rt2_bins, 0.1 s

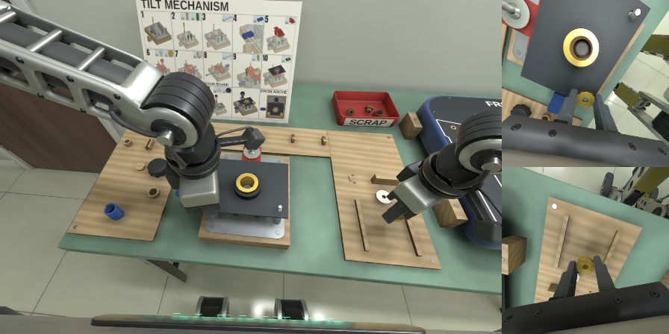R 295 -281 58, 0 0 -100, -44 90 0, 29. L 291 81 101, 0 0 -100, -98 -18 0, 28. Base. Head 2 55. Camera 112 2 466, 57 2 -82, 3 -100 0

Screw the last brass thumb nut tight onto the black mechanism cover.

0 128 128 128 128 128 128 255 128 128 128 128 128 128 159 128 128 128 128 128
